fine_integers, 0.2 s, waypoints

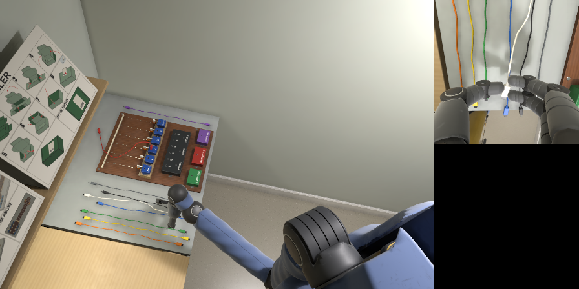R 263 -676 54, 0 -7 -100, -59 -81 6, 5, tips 0 -16 158, 15 11 160, -15 13 160. Base. Camera 505 -137 1557, -32 -45 -83, -90 42 12
26320,-67574,5384,29232,-9497,283,527,0,-1567,15849,1517,1121,16020,-1517,1300,16023,0,0,0

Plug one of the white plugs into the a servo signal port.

26366,-71439,9149,28590,-8594,432,0,0,-1095,15608,1517,764,15865,-1517,890,15848,-2,-1,-1
